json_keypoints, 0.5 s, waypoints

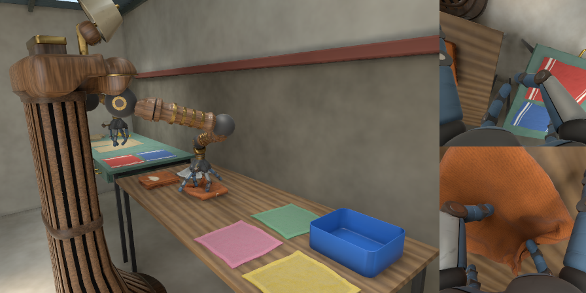R 600 -41 25, 0 1 -100, 6 100 1, 99, tips 0 -62 179, 146 0 157, 0 57 179, -146 0 157. L 383 639 239, 0 0 -100, -83 56 0, 16, tips 0 18 179, 146 0 157, 0 -18 179, -146 0 158. Base. Camera -379 -1419 649, 62 75 -22, 77 -64 -4
{"right": {"points": [599.4, -41.7, 145.4, 596.0, -100.3, 24.9, 603.3, 18.9, 26.0], "thumb": [0.0, -62.2, 178.5], "index": [145.9, -0.1, 157.4], "middle": [0.0, 56.8, 179.0], "ring": [-146.0, 0.0, 157.5]}, "left": {"points": [382.2, 639.3, 359.0, 367.7, 648.8, 238.9, 397.5, 628.9, 239.0], "thumb": [0.0, 17.7, 178.8], "index": [146.4, 0.0, 157.2], "middle": [0.0, -17.8, 178.9], "ring": [-146.0, 0.0, 157.5]}, "base": [0.0, 0.0, 0.000]}

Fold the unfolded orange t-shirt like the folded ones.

{"right": {"points": [600.7, -33.5, 144.1, 596.3, -103.7, 24.2, 604.9, 36.6, 24.1], "thumb": [0.0, -74.1, 178.4], "index": [146.0, -0.1, 157.3], "middle": [0.0, 67.9, 179.0], "ring": [-146.1, 0.0, 157.4]}, "left": {"points": [382.3, 639.3, 358.8, 367.8, 648.9, 238.7, 397.6, 629.0, 238.9], "thumb": [0.0, 17.9, 178.9], "index": [146.5, 0.0, 157.4], "middle": [0.0, -17.7, 179.2], "ring": [-146.1, 0.0, 157.3]}}
